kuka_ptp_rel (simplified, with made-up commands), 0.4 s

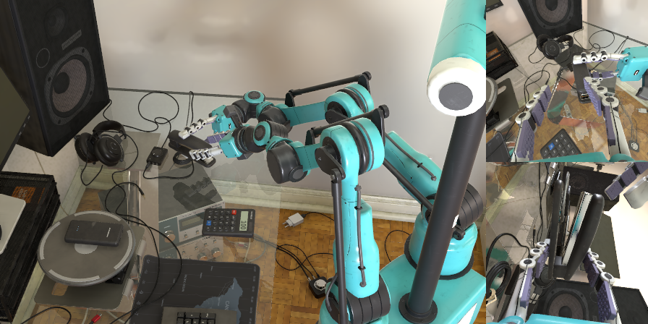R joints 4 74 128 89 90 4, 743 28 859, 6 100 -2, 7 1 100, 57. L joints -21 15 135 145 -44 44, 636 56 933, 81 11 -57, 14 -99 0, 64. Torso joints 25. Camera -420 972 2190, 51 -52 -69, -71 -71 0

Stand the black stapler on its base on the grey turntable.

R: GRIP(47.4)
L: PTP_REL {A1 -0.87, A2 6.44, A3 1.98, A4 0.27, A5 0.25, A6 -0.44}
